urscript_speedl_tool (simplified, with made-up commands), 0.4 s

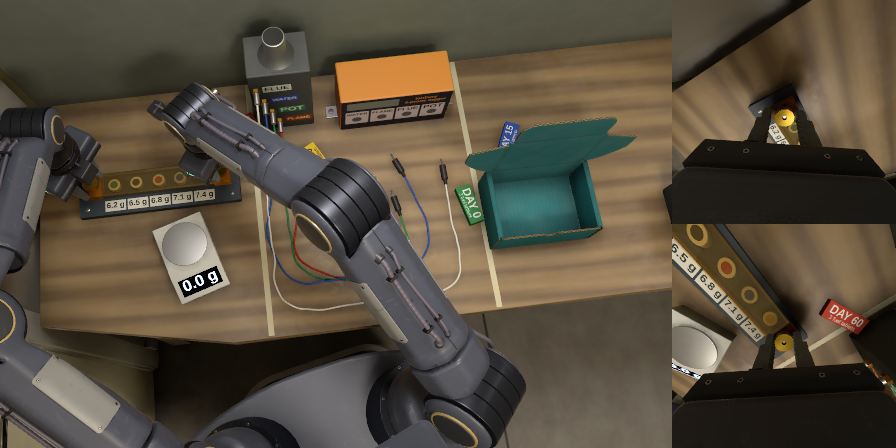R -207 1079 411, -1 100 1, 43 0 90, 25. L -435 1078 381, 0 100 0, 43 0 90, 36. Base. Camera 1965, 0 96 27, 100 0 0

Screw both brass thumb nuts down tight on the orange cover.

right: speedl(in_tool([-0.002, 0.001, -0.002, -0.01, 0.00, -0.06]), a=5)
right: rq_move(162)
left: speedl(in_tool([0.001, 0.001, 0.001, 0.00, 0.00, -0.06]), a=5)
left: rq_move(160)
set_base([0.000, 0.000, 0.000])
